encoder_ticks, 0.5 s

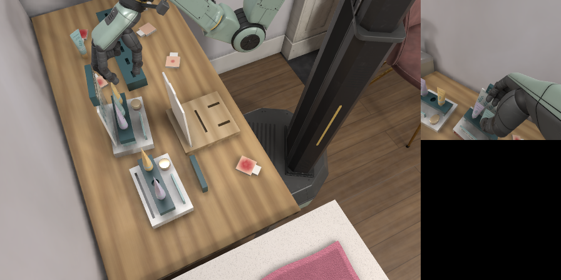R joints -19 16 125 19 -104 3, 521 258 277, -10 21 -97, 85 52 3, 39, tips 20 27 149, 31 85 150, 9 86 150, -13 49 80. Torso joints 717. Base. Camera 249 795 934, 5 -48 -88, -100 -10 0
1828,2228,3475,2261,868,2083,39,20,27,149,31,85,150,9,86,150,-13,49,80,717,0,0,2048

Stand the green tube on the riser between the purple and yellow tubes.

1892,2259,3440,2021,883,2065,39,19,27,149,31,85,150,9,85,150,-13,49,79,717,0,0,2048
